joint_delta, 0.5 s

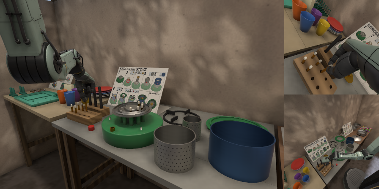R joints -56 11 87 -12 -62 20, 421 473 121, 1 0 -100, 79 62 1, 0, tips 20 44 148, 22 67 150, 8 52 86, -13 48 76. Torso joints 778. Base. Camera 51 -386 357, 67 70 -25, 72 -69 -3

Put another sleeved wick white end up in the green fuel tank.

R592452668567393384500t501508498i501490496m500500493r500501495
